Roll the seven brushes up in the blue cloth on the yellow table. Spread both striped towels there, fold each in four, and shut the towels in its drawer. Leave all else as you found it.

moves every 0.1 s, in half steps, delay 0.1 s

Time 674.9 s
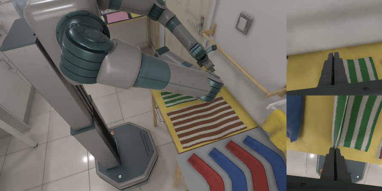C550 R514698430498600507528508404003e548614350 L605696456558579520529503404003e510599492

R507520462521500506500 L513518458510500501500
R507524462523500507500 L515522458510500503500e524516428
R507528462525500508500 L515526458510500503500e523518423
R507532464525500508500 L515530458510500503500
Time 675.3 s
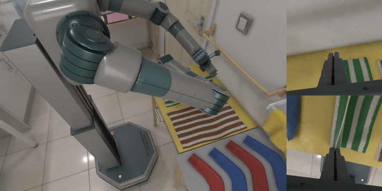C550 R516702424495598518528519406003e549616337 L607700450557579524529508405003e513602483

R506534466525500508500 L512532460510500503500
R505536470525500508500 L511534464510500501500
R504536472523500507500 L512534468510500501500
R504536474523500507500 L509536471510500501500
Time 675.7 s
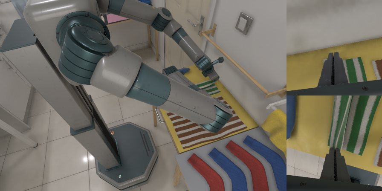C550 R517707419491595531527532409003e547619323 L610705444556578528528514405003e516605472

R503536478521500506500 L508534473508500500500
R501532482519500506500 L507532477508500500500
R501530484517500505500 L506528479
R500526485515500505500 L505524483506500502500
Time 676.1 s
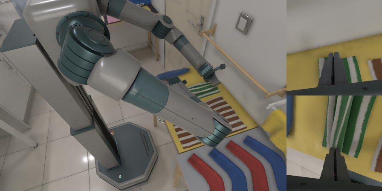C550 R518713416488590541525543413003e544621312 L611711440555578531528518406003e516610460

R500522487513500504500 L502520486
L500512492504500501500
R497508495 L499504498502500499500
hold
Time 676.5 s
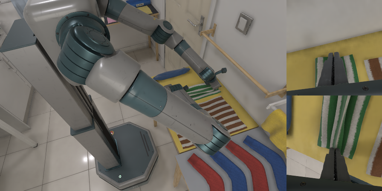C550 R519716414486587547524549416003e541623306 L612714438554578533528521406003e515613452

hold
hold
hold
R495494503 L498492501
R495488503e509490505 L497486503
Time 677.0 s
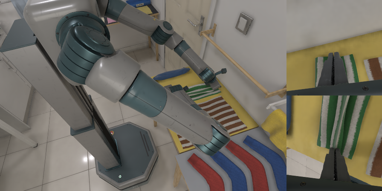C550 R519716414486587548524550417003e541623306 L612714438554577533528521406003e515613451

R494482505e511488505 L498480508
R494478507e511488505 L494474513
R493476510e510490507 L493472517
R492474512e510492509 L491472522
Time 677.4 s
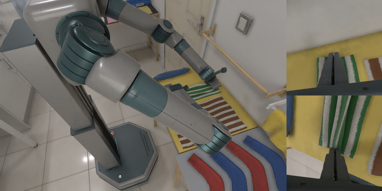C550 R519715414486587548524550417003e542622306 L612713438554577533528521406003e516612453

R493476517e509494511 L491476524
R492480519e508496515 L490482526e505484533
R493490517e506500516 L491488524
R493496517e502502515 L492494520
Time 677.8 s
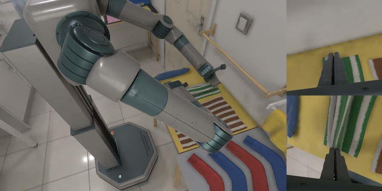C550 R518711416486587547524549417003e543621307 L611709441554577533528521406003e516609460

Re501502511 L493498515
L495500509
hold
hold
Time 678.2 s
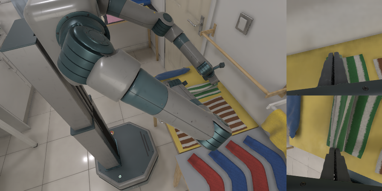C550 R517711418486587547524549416003e543622309 L610709444554577533528521406003e516608463

hold
R495490503498500499500 L496488505498500499500
R494482507496500499500 L495478509496500499500
R493470515494500498500 L493468517494500498500
R492464520490500497500 L491462522492500498500
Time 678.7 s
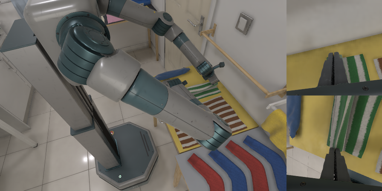C550 R517710418486587547524549416003e543622309 L610708444554577533528520406003e516608465

R489460528489500497500 L489460530490500497500
R488458534489498497500 L487458536490500497500
R486462540487500496500e522484567 L485462542490500497500
R485466543487500496500 L484464545491500495500
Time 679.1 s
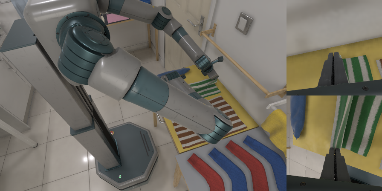C550 R516704423488590542525543414003e546620318 L608702449555578529528515405003e515603477

R485474543487500496500 L484474547490500497500
R485480543489500497500 L484480547490500497500e482482559
R486488540490500497500 L485488542490500497500e483486549
R488492532492500498500 L488492534
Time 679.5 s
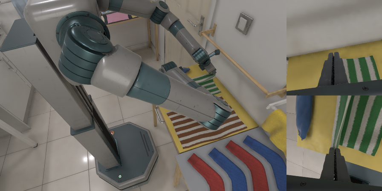C550 R514700429489593536526538411003e548619326 L606698455556579526528511405003e513601485

R493502517 L493500517
R498510499500500500500 L498508501500500500500
R502518486504500501500 L502516486504500501500
R505522476508500502500 L505522476506500502500
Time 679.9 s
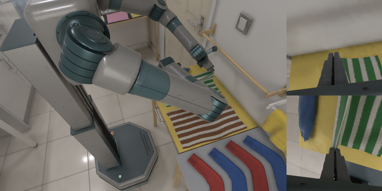C550 R513700433490594533526534410003e547619332 L605698459557579523528508404003e511599490

R507526471510500503500 L507526469508500502500
R506528466511500503500 L508528467508500500500
R507532464511500503500 L509530463508500500500
R507532462511500503500 L509530463510500501500
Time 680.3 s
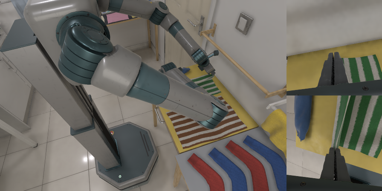C550 R514704429489592537526539411003e546621326 L606702455556579526528511405003e513603483

R507532464512500502500e491504447 L511528464510500503500
R509532463512500502500e492502450 L509528463510500503500
R508528465510500503500e493500454 L508526465508500502500
R505526468510500503500e492502458 L508524467508500500500
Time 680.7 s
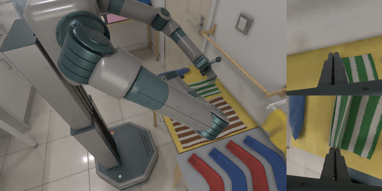C550 R516709424488590543525545414003e544622317 L608707449555578530528516405003e514607473

R504520472508500502500e492500464 L506520473506500500500
R503516478508500502500 L505516476506500500500
R501510484
hold
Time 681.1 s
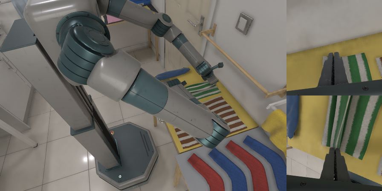C550 R517713419486587547524549416003e543622311 L609711445554577532528520406003e515610463

L499498498
hold
hold
R498500499500500500515 L498500499500500500506
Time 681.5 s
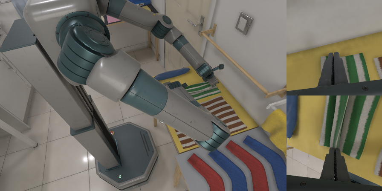C550 R517714418486587548524550417003e542623309 L610711444554577533528521406003e515610461

R499500498500500500513 L499500498500500500514
R499500496 L500502494
R502500492 L500500492
R502500486496500499500 L502500488496500499500
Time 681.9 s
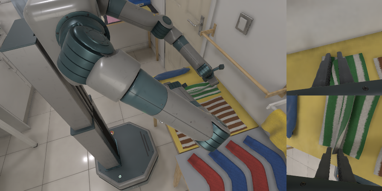C550 R517714417486587548524550417016e542623309 L610712443554577533528521406017e515611460

R504500478492500498500 L502500480492500498500
R506500475490500497500 L502500473489500497500
R507500471490500497500 L502500471487500496500
R507500471490500497500 L504498472487500496500
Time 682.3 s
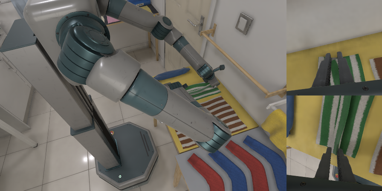C550 R518714414487588545524547415016e543621307 L611712440555578530528517406017e515611459

R507500471490498497500 L504498472487500496500e503500490
R507500471489498497500 L505498470489500497500
R507500471489500497500 L505498470489500497500
R507500469489500497500 L505500470489500497500
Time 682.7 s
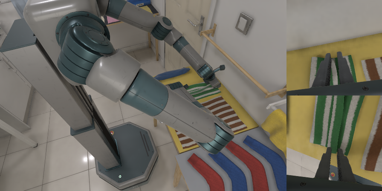C550 R520714409488591540526542413016e544620306 L612712436556579525528510405017e515611458

R507500469489500497500 L504500472487500496500
R507500469489500497500 L504498472487500496500
R505500470489500497500 L504496472487500496500
R504490472489500497500 L501488475
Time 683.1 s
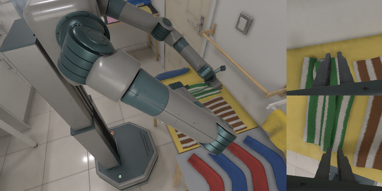C550 R521715405489593535526537411016e544619305 L613713431558579521529504404017e515612457

R502478473489500497500e517478499 L497478476
R499462477489500497500 L487466479
R496452480487500496500 L478458483
R494448484487500496500 L475456486e507478531
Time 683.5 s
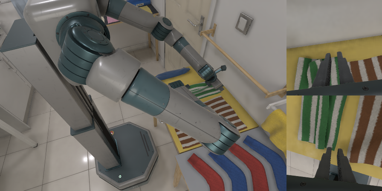C550 R522712401491595530527531409016e546616304 L613710427559579518529500404017e515611458

R493454488487500496500 L476460489e506478527
R494468492 L483472495e506484516
Le503492505
R496492499
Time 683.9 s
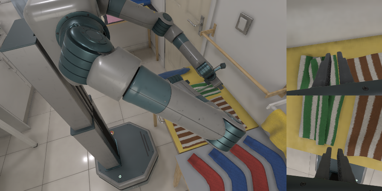C550 R522705398493597524527525407016e549613305 L610704425559579518529500404017e516608464

hold
hold
hold
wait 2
R497498503
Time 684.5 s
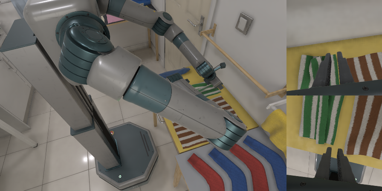C550 R521704398493597523527524407016e549612306 L610704425559579518529500404017e516608464

L495498503
hold
hold
L498498501
hold
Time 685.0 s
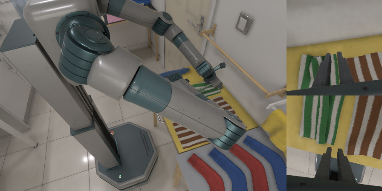C550 R521704398493597523527524407016e549612306 L609704425559579518529500404017e516608464

hold
R495498503 L491492510496502501503
R493498508498500499503 L482486520489504503500
R490498512496500499500 L471482533483504507496
R487498515494500498497 L464480537478506510494
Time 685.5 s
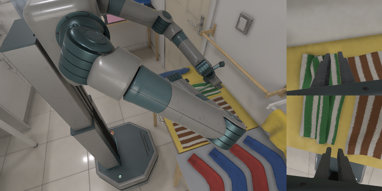C550 R521704399493597523527524407019e549613307 L608703427558580515528498404018e516607467

R487500517 L456480543476506511500e479472596
R486500519494500498495 L450480541473508513500
R485502521494500498500 L439480542471508514500
R483502522494500498500 L431482542468510515500
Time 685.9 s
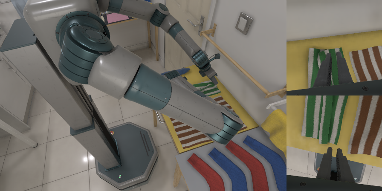C550 R519705401494598520528521406012e549614311 L602701433553584502525487404014e513603482

R482504524494500498500 L423484540464510516500
R482506524492500498500 L416488537461512518496
R484508524492500498500 L409494533461512519500e449472593
R484508524493500496497 L404498527458512521500e449470585
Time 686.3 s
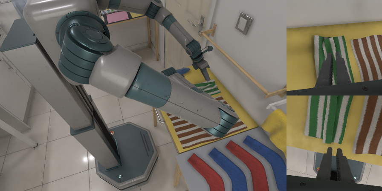C550 R517705405495599516528517405012e549616317 L590699439546587484522471407009e505600499

R484508526493500496506 L399502522458512521500e450476575
R484510526493500496500 L397506515458512521500
R484512526492500498500e498506556 L397510511458512521500
R484512524492500498500e496506553 L396516504456512520503
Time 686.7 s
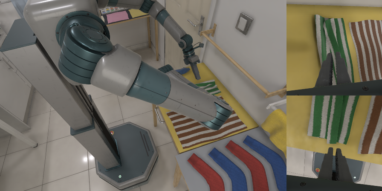C550 R514707409497599512528513405008e548618324 L575699443535586462520454413009e496596512

R486512525492500498500 L398520499456512520503
R486514525492500498503 L400522491459512519495
R487514523492500498503 L405524484467510513500
R487516521492498498495 L410526481477506508496
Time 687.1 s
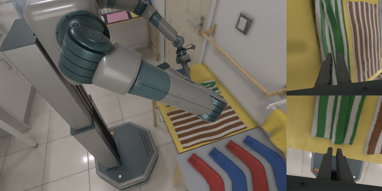C550 R512709413498600508528508404011e547619332 L560703443523578442521438424004e485602519

R488516519492500498500 L415530477
R488516517494500498495 L420532474495502503495e466522509
R491516516494500498500 L427532472e477514506
R492516514494500498500 L436532470e485514500
